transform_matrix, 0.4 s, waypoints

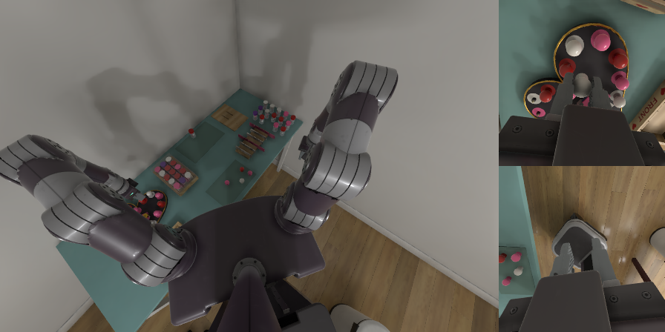R 297 -386 204, 0 0 -100, -65 -76 0, 28. L 382 416 112, 0 -1 -100, -76 -65 1, 25. Base. Head -17 63. Camera 2 -18 888, 43 -13 -89, -30 -95 0
right matrix: 0.764 -0.645 -0.003 0.297 -0.645 -0.764 0.002 -0.386 -0.004 0.000 -1.000 0.204; gripper: 0.028
left matrix: 0.652 -0.758 0.002 0.382 -0.758 -0.652 -0.015 0.416 0.013 0.008 -1.000 0.112; gripper: 0.025
base: 0.000 0.000 0.000
head: -0.302 1.101

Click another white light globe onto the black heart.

right matrix: 0.764 -0.645 -0.003 0.297 -0.645 -0.764 0.002 -0.385 -0.004 0.000 -1.000 0.204
left matrix: 0.584 -0.812 0.003 0.378 -0.812 -0.584 -0.001 0.566 0.002 -0.002 -1.000 0.090; gripper: 0.000
